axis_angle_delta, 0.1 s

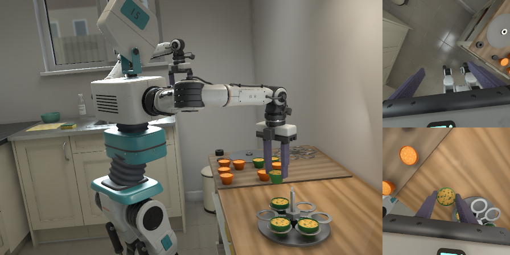R 201 -608 962, 0 1 -100, -8 -100 -1, 53. L 428 104 1167, 0 0 -100, 0 -100 0, 128. Base. Camera -697 -1199 1373, 65 73 -22, 73 -68 -8

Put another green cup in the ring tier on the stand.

right position: -2.1 -5.1 0.1; rotation: -0.92 0.37 0.14 0.6; gripper: 5.0
left position: 0.0 0.0 0.0
base: 0.0 0.0 0.0
